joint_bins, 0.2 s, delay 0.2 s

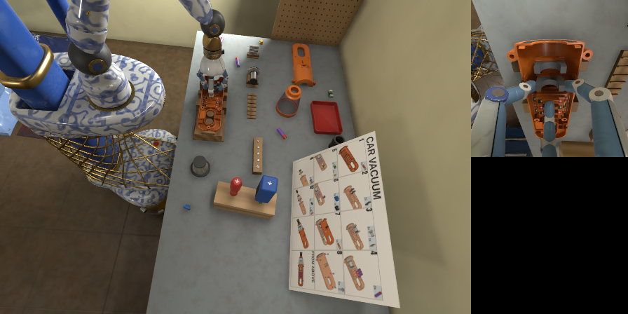R joints -38 21 -24 124 1 38 45, 415 71 850, 1 -14 -99, 86 -51 8, 41, tips 0 -31 146, 28 17 147, -19 11 144. Torso joints 470. Base. Camera 471 -567 1582, 6 44 -90, 100 5 8

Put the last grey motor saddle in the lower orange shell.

128 128 128 128 128 128 128 80 128 125 128 130 129 128 126 129 128 128 128 128 128
